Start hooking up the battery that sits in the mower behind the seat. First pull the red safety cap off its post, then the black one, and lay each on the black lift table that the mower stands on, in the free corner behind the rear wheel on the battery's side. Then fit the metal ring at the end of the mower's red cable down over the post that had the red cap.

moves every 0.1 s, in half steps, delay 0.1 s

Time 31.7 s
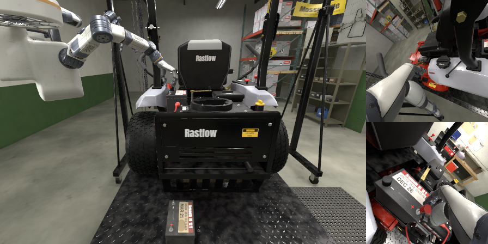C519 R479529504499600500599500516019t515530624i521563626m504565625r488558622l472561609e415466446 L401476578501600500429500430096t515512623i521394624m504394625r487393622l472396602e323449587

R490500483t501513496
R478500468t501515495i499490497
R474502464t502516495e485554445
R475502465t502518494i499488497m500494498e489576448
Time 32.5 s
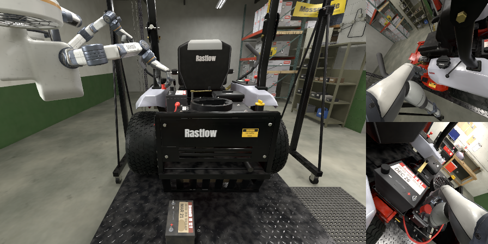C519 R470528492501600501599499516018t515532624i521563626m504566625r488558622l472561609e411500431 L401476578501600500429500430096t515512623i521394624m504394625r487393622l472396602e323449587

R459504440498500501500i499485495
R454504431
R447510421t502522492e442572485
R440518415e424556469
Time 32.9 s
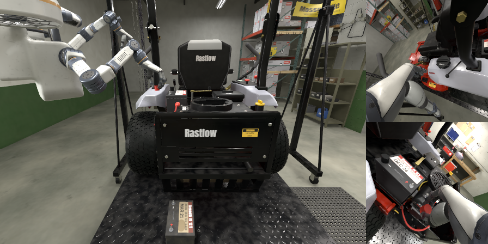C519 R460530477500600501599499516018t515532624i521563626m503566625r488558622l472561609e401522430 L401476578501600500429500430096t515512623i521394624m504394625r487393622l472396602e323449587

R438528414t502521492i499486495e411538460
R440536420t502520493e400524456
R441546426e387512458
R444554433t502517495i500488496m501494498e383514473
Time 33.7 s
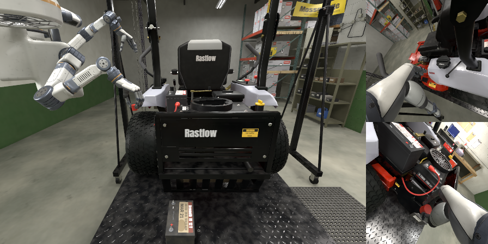C519 R436553448500600500599500516019t514531624i521563626m504566625r488558622l472561609e355534423 L401476578501600500429500430096t515512623i521394624m504394625r487393622l472396602e323449587

R465598477500502500500t502516495i500489497m500494498e413468494
R468600484t502518494i499488496e432462492
R473600490500504500500t502521492i499486495m500493497e455480499
R479602497t503524491i499485495m501492497e471500509
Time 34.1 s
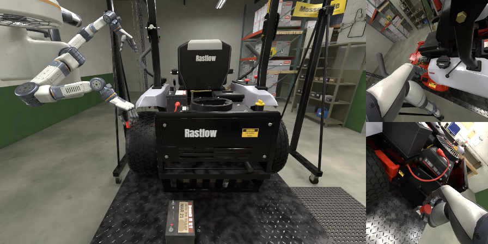C519 R429575443500600500599500515018t514531624i521563626m504566625r488558622l472561609e340529423 L401476578501600500429500430096t515512623i521394624m504394625r487393622l472396602e323449587

R482604504502504499500t503525491m501491497e482514517
R484604508502504499500i499484494e489522523
R486602507500504500500t503524491e496528524
R486602509500504500500t503523492i499485495m500491497e502530523
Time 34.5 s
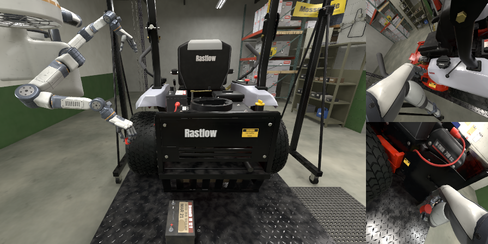C519 R425598444500600500599500512018t514532624i521563626m504566625r488558622l472561609e338533427 L401476578501600500429500430096t515512623i521394624m504394625r487393622l472396602e323449587

R486604509500504500500t503521492i499486495e510524517
R486602507500504500500e519520511
R486602507500504500500t503520493m500492497e519528517
R486602507500504500500t503519493i499487495e523534525
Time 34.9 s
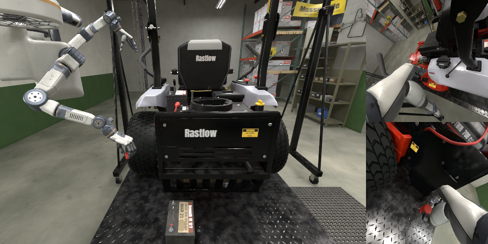C519 R422621446499600500600501510018t515532624i522563626m504566625r488558622l472561609e341539431 L401476578501600500429500430096t515512623i521394624m504394625r487393622l472396602e323449587

R486602507499504498500t503519494i499487496e526538532
R487598506499504498500
R487592506
R490574502498502501500
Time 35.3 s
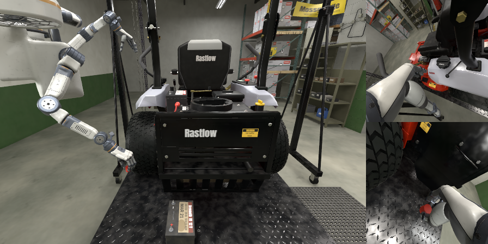C519 R419642448500600501600500507018t515531624i522563626m503566625r488558622l472561609e348547438 L401476578501600500429500430096t515512623i521394624m504394625r487393622l472396602e323449587

R493552499
R496530500
R497512499t502518494m501493498
hold
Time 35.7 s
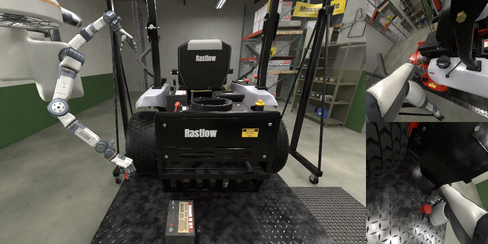C519 R418650448499600500600501507018t515531624i522563626m504566625r488558622l472561609e352550441 L401476578501600500429500430096t515512623i521394624m504394625r487393622l472396602e323449587

R500500500i499488496
hold
R500502500 L500502500
R500510500e498510501 L500510500e499508498
R500520500e498522501 L500520500e499520498
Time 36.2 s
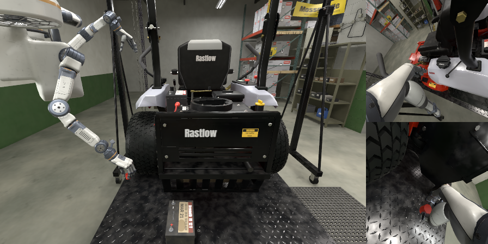C519 R418650448499600500600501506018t515531624i521563626m504566626r488558622l472561609e352551442 L401477578501600500429500430096t515512623i521394624m504394625r487393622l472396602e323449587

R500530500e497532499 L500530500e500530500
R500538500e500538500 L500538500e500538500
R500548500e505544502 L500548500e499544503
R502552499e511546504 L500552500e500546504
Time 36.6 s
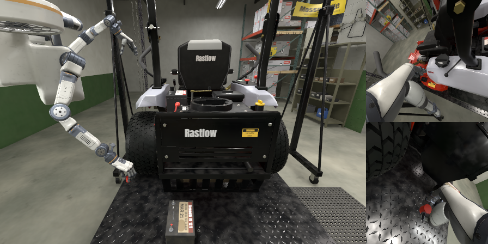C519 R418658448499600500600501506018t515531624i521563626m504566626r488558622l472561609e353559442 L401484578501600500429500430096t515512623i521394624m504394625r487393622l472396602e323457587

R502548499e505544502 L500548500e499544503
R500544500e503544501 L500546500e500544500
R498542501t501517494e500542500 L500542500e500542500
R497540499e497540499 L500540500e500542500
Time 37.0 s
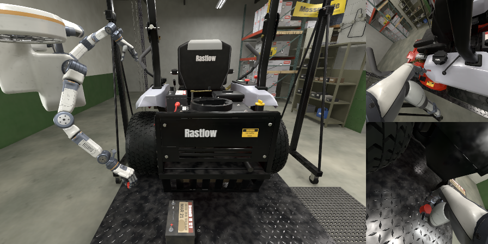C519 R418668448499600500600501507018t515531624i521563626m504566626r488558622l472561609e354568442 L401495578500600500429500430096t515512623i521394624m504394625r487393622l472396602e323467587

R500540500e498540501 L500538500e500540500
R500540500e498540501 L500538500e500540500
R500540500t502519494i499487496m500493497e500540500 L500540500e500540500
R500538500e499540498 L500540500e500540500
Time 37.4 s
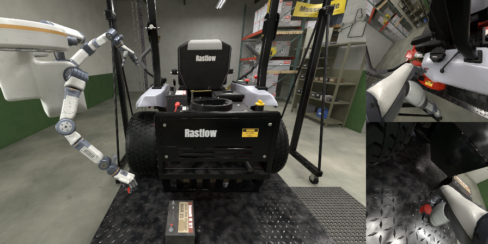C519 R418677448499600500600501506018t514531624i521563626m504566626r488558622l472561609e354577442 L401503578501600500429500430096t515512623i521394624m504394625r487393622l472396602e323476587

R500540500e500540500 L500542500e500540500
R502540499e500540500 L500538500e500540500
R500540500e500540500 L500538500e500540500
R500540500e499540498 L500540500e500540500
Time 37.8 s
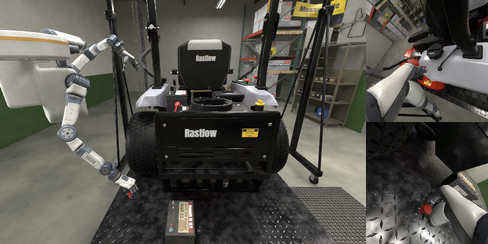C519 R418686448499600500600501506018t514531624i521563626m504566625r488558622l472561609e354586442 L401512578501600500429500430096t515512623i521394624m504394625r487393622l472396602e323484587

R500540500e500540500 L500542500e500540500
R500540500e498540501 L500540500e500540500
R500540500e500540500 L500540500e500540500
R500540500e499540498 L500540500e500540500
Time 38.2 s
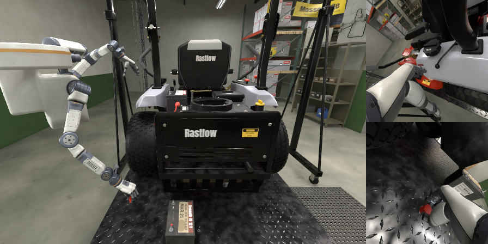C519 R418695448499600500600501507018t514531624i521563626m504566625r488558622l472561609e354595442 L401521578501600500429500430096t515512623i521394624m504394625r487393622l472396602e323493587

R500540500e497540499 L500540500e500540500
R500536500e493540499 L500534500e501538497
R500528500e487536495 L500526500e502536495
R499516498e491522495 L500514500e501522497
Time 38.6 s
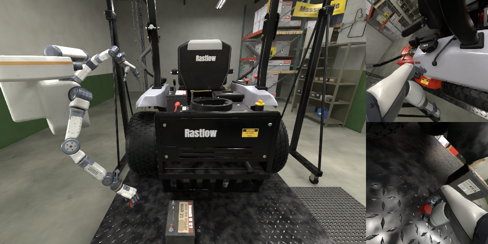C519 R418703448499600500600501506018t514531624i521563626m504566625r488558622l472561609e352603442 L401529578501600500429500430096t515512623i521394624m504394625r487393622l472396602e323502587

Re497506499 L500506500
R500500500 L500502500
hold
hold
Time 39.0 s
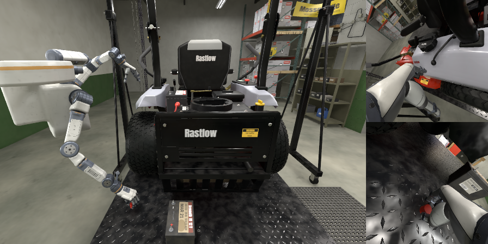C519 R418704448499600500600501507018t514531624i521563626m504566625r488558622l472561609e352604441 L401530578501600500429500430096t515512623i521394624m504394625r487393622l472396602e323502586

hold
R501512502
R500524500
R502526499
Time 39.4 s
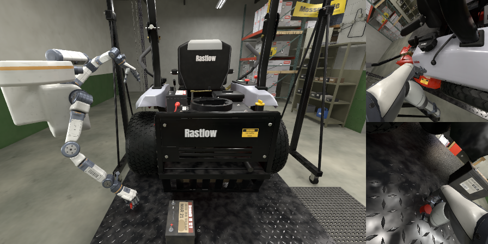C519 R418706448499600500600501507018t514531624i521563626m504566625r488558622l472561609e354605442 L401530578501600500429500430096t515512623i521394624m504394625r487393622l472396602e323503586

R501522497t502514496i499490497m501494498
R500514500t501505499i500497499m500498499
Rt500499500i500501500m500501500r500501500l500501500
Rt500497500i500503500m500503500r500504500l500504500
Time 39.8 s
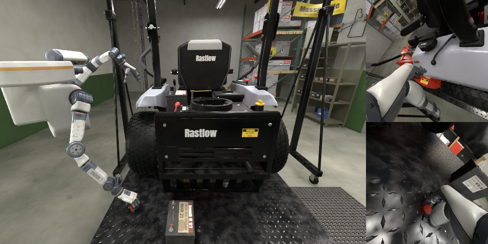C519 R418709448499600500600501506020t515530624i522564626m504566625r488558622l472561609e358606443 L401530578501600500429500430096t515512623i521394624m504394625r487393622l472396602e323503587

Rt500495500i500505500m500505500r500506500l500506500
Rt500491500i500510500m500509500r500513500l500511500
Rt500493500i500507500m500504500r500510500l500511500
Rr500508500
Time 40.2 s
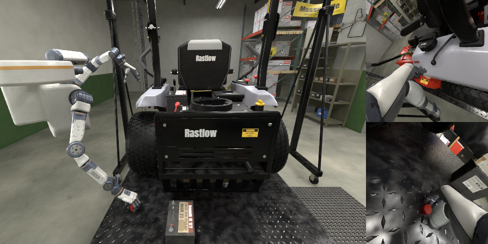C519 R418709448499600500600501507037t514522624i522573626m504574626r488570622l472572609e357606444 L401530578501600500429500430096t515512623i521394624m504394625r487393622l472396602e323503587

hold
hold
hold
hold
R500480500t501497500i499502499m500503500r500503500l500503500
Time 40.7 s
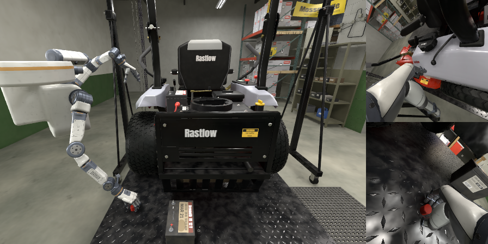C519 R418709448499600500600501506038t514520624i522573626m504573625r488574622l472575609e357606444 L401530578501600500429500430096t515512623i521394624m504394625r487393622l472396602e323503587

R501454502t501495500i499505499m500506500r500505500l500506500
R501426502t500492500i500508500m500508500r500507500l500508500
R502408504l501505500
R507398506501498502500i500503500
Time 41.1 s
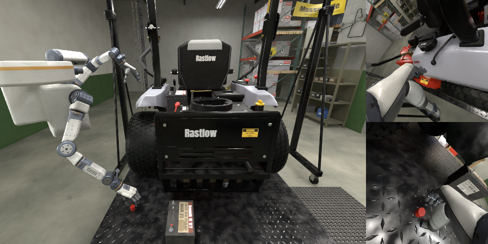C519 R418695448499600500600501506052t515513624i521581625m504581625r487580622l472583609e346601440 L401530578501600500429500430096t515512623i521394624m504394625r487393622l472396602e323503587

R510392507502496504500e470456455
R511392508501496506500
R512392507501496506500
R512392507500494504500
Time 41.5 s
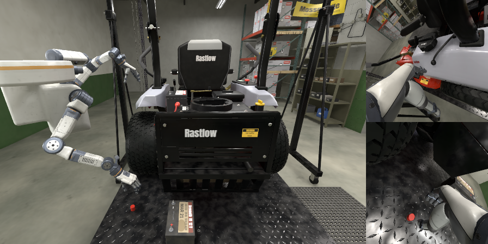C519 R421671449497600499600503509054t515512624i521581625m504582625r487581622l473584609e340592430 L401530578501600500429500430096t515512623i521394624m504394625r487393622l472396602e323503587

R511394506500494504500
R511392506501496506500e512454459
R511392506501496506500e515454462
R511392506501496506500e522454463
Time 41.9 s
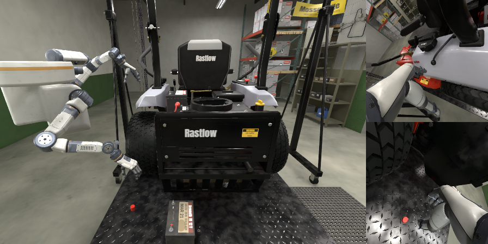C519 R423647450494600499599507512054t515512624i521581625m504582625r487581622l473584609e342582422 L401530578501600500429500430096t515512623i521394624m504394625r487393622l472396602e323503587

R514394507501496506500e525466473
R514394507499494507500e523496492
R514392507498494505500e526510499
R514392507499496503500e538514500
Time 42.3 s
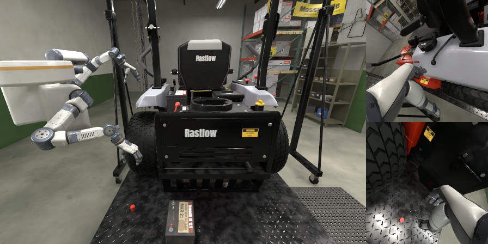C519 R426624452490599498598511516054t515512624i521581625m504582625r487581622l473584609e347579418 L401530578501600500429500430096t515512623i521394624m504394625r487393622l472396602e323502587

R513392505499496503500e553516500
R512392503499498503500e567508497
R513392505499500503500e575488489
R515392504
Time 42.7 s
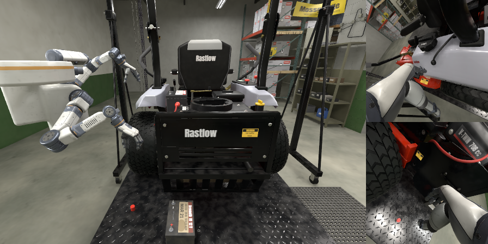C519 R428600453488599498598512517054t515512624i521581625m504582625r487581622l473584609e360580417 L401530578501600500429500430096t515512623i521394624m504394625r487393622l472396602e323502586

R515392504
R515394504500498500500
R515392508501496497500e578444492
R518394514503492496500e577440499
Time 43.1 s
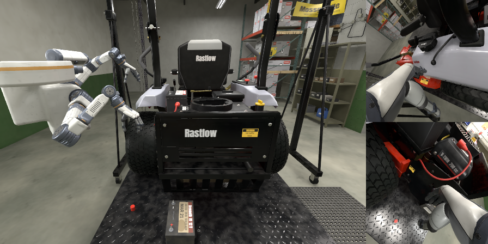C519 R431576455490599498598510519054t515512624i521581625m504582625r487581622l473584609e377570415 L401530578501600500429500430096t515512623i521394624m504394625r487393622l472396602e323503587

R520394519502488495500
R524396527503486492500
R527402534505484491500
R532408545505482491500e566436527
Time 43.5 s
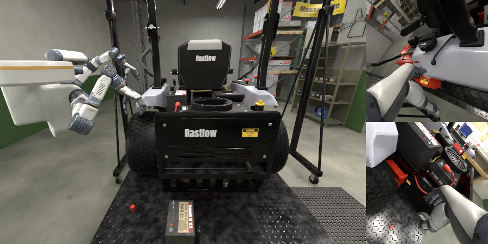C519 R436554460495600500595505529054t515512624i521581625m504582625r487581622l473584609e394558418 L401530578501600500429500430096t515512623i521394624m504394625r487393622l472396602e323503586

R536412554504482489500
R541424563504482489500
R544432570506482489500
R545444578506480489500
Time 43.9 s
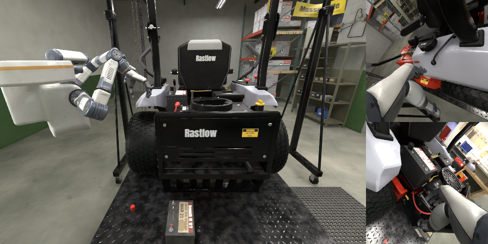C519 R445536474502600504590497543054t515512624i521581625m504582625r487581622l473584609e407544427 L401530578501600500429500430096t515512623i521394624m504394625r487393622l472396602e323502587

R548454583506480489500
R550466587506482489500e525454539
R551474591506484489500e522458538
R550482593506484489500e521462539
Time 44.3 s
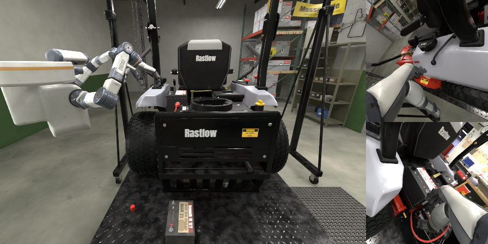C519 R456528493509599508583488555054t515512624i521581625m504582625r487581622l473584609e414534437 L401530578501600500429500430096t515512623i521394624m504394625r487393622l472396602e323503587

R551494595505484491500e520466542
R553500594505488491500
R553504594505490491500
R554506596
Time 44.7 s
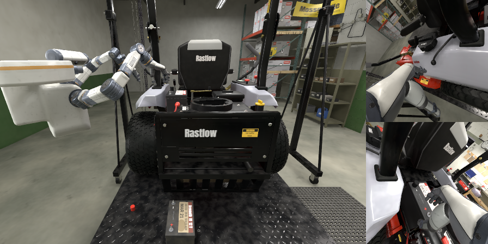C519 R467527514514598511576482563054t515512624i521581625m504582625r487581622l473584609e418527447 L401530578501600500429500430096t515512623i521394624m504394625r487393622l472396602e323503587

R553506594e513458569
R549504590e508458574
R545500581
R535502561
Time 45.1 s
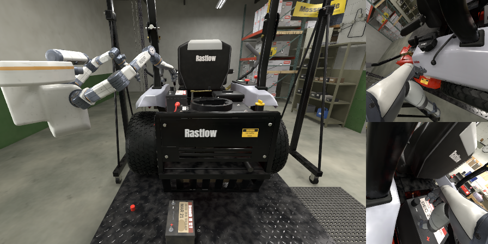C519 R478527533514598512575482563054t515512624i521581625m504582625r487581622l473584609e421518464 L401530578501600500429500430096t515512623i521394624m504394625r487393622l472396602e323503586

R525502539
R513502518
R504502505
hold
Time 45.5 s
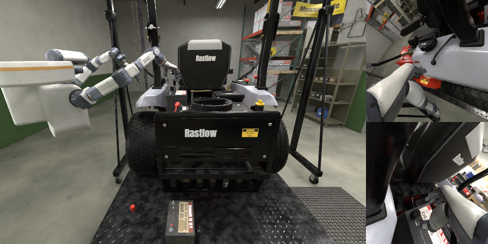C519 R481527539514598512575481563054t515512624i521581625m504582625r487581622l473584609e421517470 L401530578501600500429500430096t515512623i521394624m504394625r487393622l472396602e323503586

hold
hold
R496516500t500502500r500499500l500498500
R491532500t501508500i500496500m500498500r500496500l500495500
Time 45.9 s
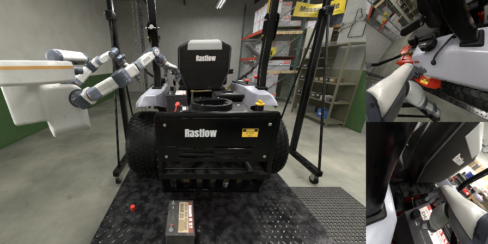C519 R481529539514598512575481563054t515512624i521581625m504582625r487581622l473583609e421518469 L401530578501600500429500430096t515512623i521394624m504394625r487393622l472396602e323503586

R491542500t500505500i500495500m500495500e501510473
R492544502t501511499i500494500m500496499r500496500l500497500e499506474
R494538501t500501500i500497500m500496500e497502479
R497526499t500508499i500495500m500497500
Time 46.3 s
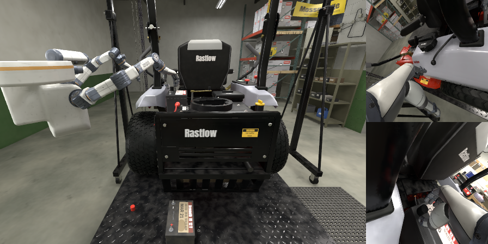C519 R479537539515598512575481563039t515522624i521575625m504577625r488576622l473578609e421519464 L401530578501600500429500430096t515512623i521394624m504394625r487393622l472396602e323502587

R500512500t500497500i501500500m500499500
Ri500501500
Rt500495501
R500500500t500505501i500494500m500494500r500493500l500494500
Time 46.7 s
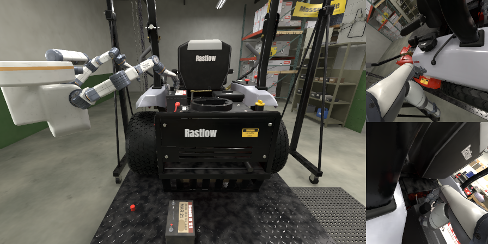C519 R479539539515598512575481563041t515519624i521575625m504576625r488576622l473578609e421519463 L401530578501600500429500430096t515512623i521394624m504394625r487393622l472396602e323503587

Rt500511500i500488500m500488500r500487500l500488500
Rt500512500i500488500m500488500r500487500l500488500
Rt500502500i500500499m500501500r500497499l500496500
Rt501510497i500496498m501502499
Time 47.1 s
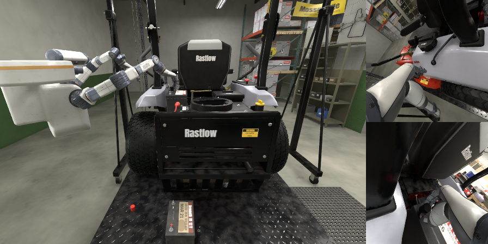C519 R479539539515598512575481563022t515529625i521567626m504566625r487563622l473566609e421519463 L401530578501600500429500430096t515512623i521394624m504394625r487393622l472396602e323503587

Rt503524489i499488495m501498497r500503500
Rt502524490i499486496m500495498
R500492500t501517494m500493498r500498500l500498500
R502482499t501519493i499483495m500492498r500496500l500497500
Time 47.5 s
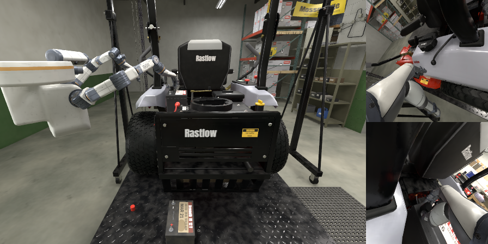C519 R479539539515598512575481563018t516534622i521568625m504568624r487566622l473567609e421519463 L401530578501600500429500430096t515512623i521394624m504394625r487393622l472396602e323503587

R502472499i499482495
R500466500t503523491i499482495m501492498r500497500l500497500
R499466503t503524491m501492498
R500472500t503525490i499481494m501491497
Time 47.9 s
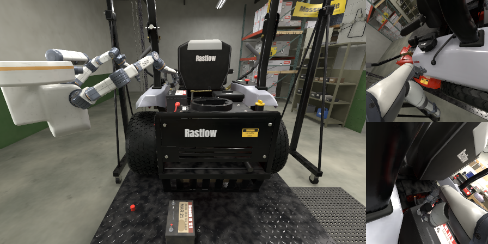C519 R479532539515598512575481563018t515533623i521566625m504566625r487561622l473563609e420516466 L401530578501600500429500430096t515512623i521394624m504394625r487393622l472396602e323503587

R500484500t503526489
hold
Rt504527488i499480493
R500500500
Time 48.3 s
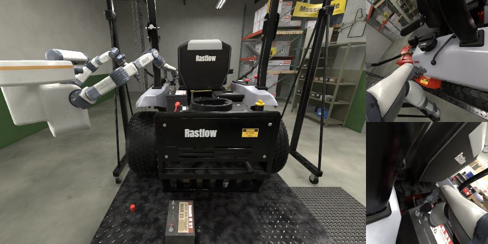C519 R479530539514598512575481563018t515533623i521566625m504566625r487561622l473563609e420515467 L401530578501600500429500430096t515512623i521394624m504394625r487393622l472396602e323503587

R498500496
R491500482
R479500461m500490497
R468498436
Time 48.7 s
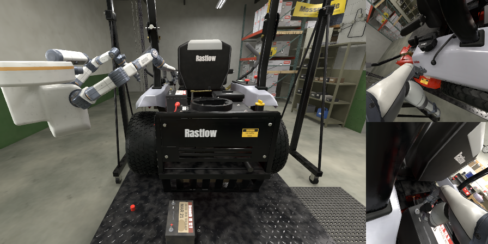C519 R477530535515598512575481563018t515534623i521566625m504566625r487561622l473563609e419516462 L401530578501600500429500430096t515512623i521394624m504394625r487393622l472396602e323503587

R457496418t503528488e489530421
R453496409t504530486i499478492m501490496
R451496406499502503500t503529487i499479492
R449496405498506505500t503528488i499479493m501491496
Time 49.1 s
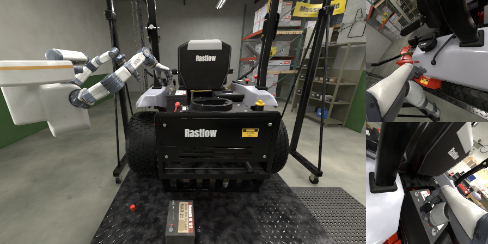C519 R467529516515598513576480562017t515534623i521566625m503566625r487561622l473563609e416524445 L401530578501600500429500430096t515512623i521394624m504394625r487393622l472396602e323502587

R450498404497508508500
R450502404495512509500
R451506406493514510500t503527489i500480493
R451512406493516510500
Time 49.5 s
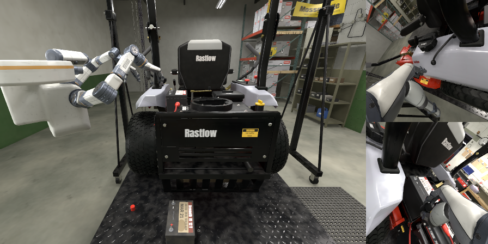C519 R456530495511599509582485556017t515533623i521566625m503566625r487561622l473563609e412533434 L401530578501600500429500430096t515512623i521394624m504394625r487393622l472396602e323502587

R454520411494516511500
R463522427495514509500t503526489i498481493m501492497
R474520448494510507500
R478520457494510507500t503525490i498482494
